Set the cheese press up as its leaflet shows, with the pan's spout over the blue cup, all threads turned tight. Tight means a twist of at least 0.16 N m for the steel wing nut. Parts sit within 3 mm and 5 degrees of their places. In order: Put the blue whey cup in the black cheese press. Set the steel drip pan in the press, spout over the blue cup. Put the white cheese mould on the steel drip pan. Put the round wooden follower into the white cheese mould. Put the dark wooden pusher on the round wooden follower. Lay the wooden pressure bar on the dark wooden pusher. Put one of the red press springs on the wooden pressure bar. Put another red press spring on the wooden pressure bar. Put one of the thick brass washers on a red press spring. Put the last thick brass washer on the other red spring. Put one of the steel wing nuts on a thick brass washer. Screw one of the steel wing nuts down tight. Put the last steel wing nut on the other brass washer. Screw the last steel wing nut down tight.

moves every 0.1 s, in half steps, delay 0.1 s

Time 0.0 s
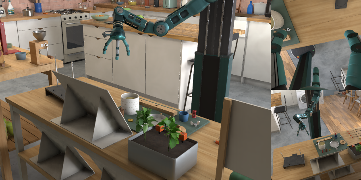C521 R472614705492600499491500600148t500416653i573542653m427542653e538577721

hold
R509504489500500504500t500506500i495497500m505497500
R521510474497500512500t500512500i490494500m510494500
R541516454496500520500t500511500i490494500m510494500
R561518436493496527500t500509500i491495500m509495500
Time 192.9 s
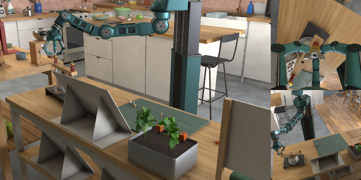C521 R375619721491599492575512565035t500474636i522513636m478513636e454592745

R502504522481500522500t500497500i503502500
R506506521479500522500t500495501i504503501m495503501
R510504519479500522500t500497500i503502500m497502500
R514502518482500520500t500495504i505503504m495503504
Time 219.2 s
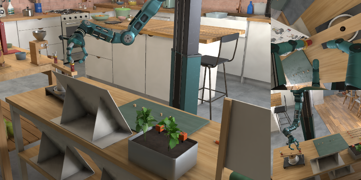C521 R413619689485588456529547584062t500459645i533519644m467519645e488596743

R544500471t500504499
R523500452
R496500447
R468500462t500498501
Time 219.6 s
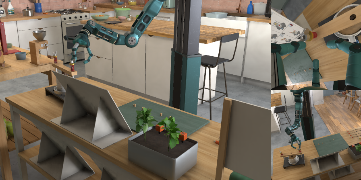C521 R417619682485588456529547584057t500466643i533519644m467519645e491597740

R451502485t500496501
R452502515t500496501
R464500536t500496501
R493498547
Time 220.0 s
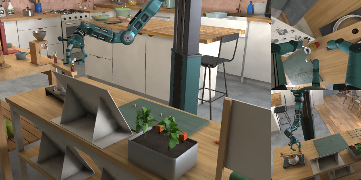C521 R409619683485588456528547584061t500460645i533519644m467519645e485593739

R519500546
R541500527
R550500504t500504499
R545500473t500504499
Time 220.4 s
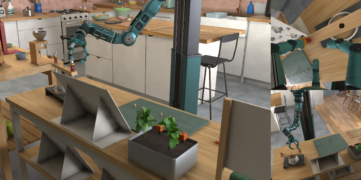C521 R415619689484588456529547583062t500459645i533519644m467519645e490597743

R527500453t500503499
R498500447t500501500
R473502457
R454502481t500497501
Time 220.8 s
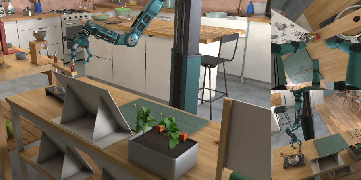C521 R416619680485588456529547584058t500465643i533519644m467519645e489596739

R451502509t500496501
R464500536t500496501
R486498551
R517498546
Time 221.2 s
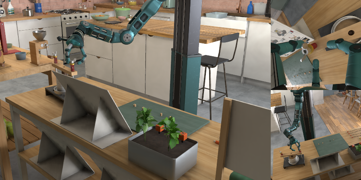C521 R409619685485588456528547584062t500459645i533519644m467519645e485593741

R541500531
R550500504t500503499
R547500477t500504499
R527500455t500503499
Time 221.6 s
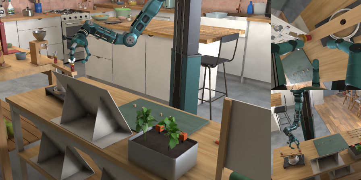C521 R417619688485588456529547583060t500462644i533519644m467519645e491598742

R502502448
R475502457
R454502477t500497501
R451500507t500496501
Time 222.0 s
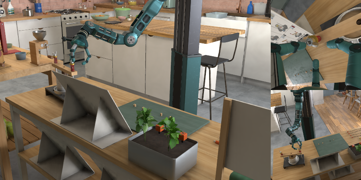C521 R414620679485588456528547584058t500464643i533519644m467519645e488595738

R460500534
R487500549t500498501
R513500550
R539500532t500502499
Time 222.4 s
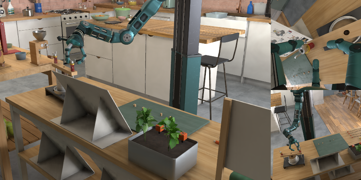C521 R410620687485588456528547584063t500458646i533519644m467519645e486594742

R549500508t500504498
R545500479t500506498
R531500457
R504500448
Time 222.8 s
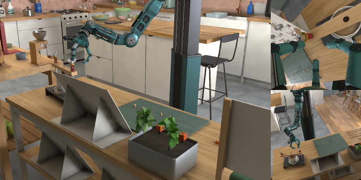C521 R418620686485588456529547583058t500465643i533519644m467519645e492598741

R479500451
R467502472t500497501
R464502494t500495502
R467500510t500495502
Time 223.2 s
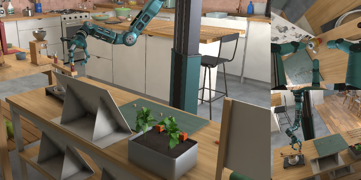C521 R413620679486588456528547584058t500465643i533519644m467519645e487595738

R472498517
R474498515t500496501
hold
R477498509
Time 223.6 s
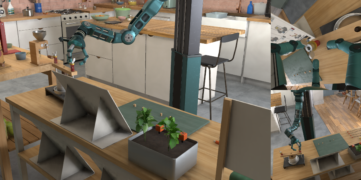C521 R412620680486589456526546585060t500462644i533519644m467519645e485593738

hold
Rt500499500
hold
R481498508t500500499
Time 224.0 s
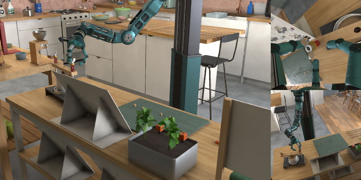C521 R412620680486589456526546585061t500461644i533519644m467519645e485593739

R492500503500504500500t500501499
R504496496500502500500
R506482497498500498500
R506462501498500500500t500498503i502501504m498501504
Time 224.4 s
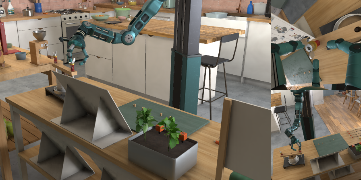C521 R413619680486589456526546585060t500462644i533519644m467519645e486594738

R512446503499502510500t500494508i506504508m494504508
R522440504498504520500t500493508
R529450507497504528500
R529456511498506532500t500498502
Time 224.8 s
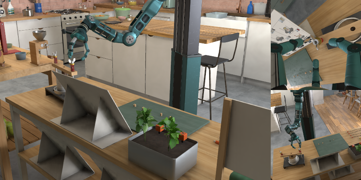C521 R416608681474585455521551583075t500455652i540523652m460523652e491597739

R534454518505508529500
R540448523513510524500
R545446527520510518500
R545446529521510512500
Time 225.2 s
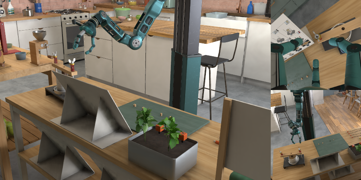C521 R424597686456582464518547586075t500454652i540523652m460523652e499602739

R538458524515506510500
R526472517509504507500
R513488510
R504496504
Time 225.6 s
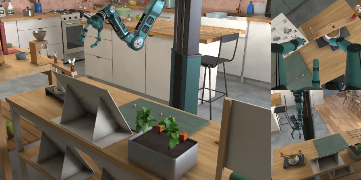C521 R430590690450582472518542589075t500454652i540523652m460523652e500602737

hold
hold
hold
hold
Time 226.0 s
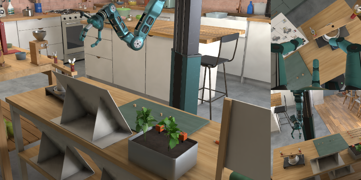C521 R430590690450582472518542589075t500454652i540523652m460523652e499602737

hold
hold
hold
hold
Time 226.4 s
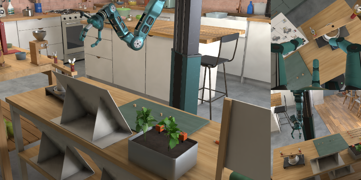C521 R430590690450582472518542589075t500454652i540523652m460523652e499602737

hold
hold
hold
hold
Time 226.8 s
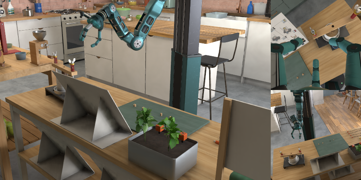C521 R430590690450582472518542589075t500454652i540523652m460523652e499602737

done
